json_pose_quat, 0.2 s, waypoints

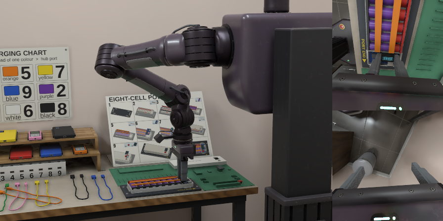R 559 -332 174, 0 0 -100, 90 44 0, 110. L 353 190 34, 0 0 -100, 100 0 0, 29. Base. Camera -1245 680 576, 95 -26 -18, -27 -96 -1
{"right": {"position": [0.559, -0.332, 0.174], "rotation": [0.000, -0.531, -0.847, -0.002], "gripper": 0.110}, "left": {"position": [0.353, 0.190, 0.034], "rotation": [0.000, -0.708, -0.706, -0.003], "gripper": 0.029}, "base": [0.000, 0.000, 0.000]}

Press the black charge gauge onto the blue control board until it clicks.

{"left": {"position": [0.353, 0.190, 0.033], "rotation": [0.001, -0.708, -0.706, -0.001], "gripper": 0.044}}
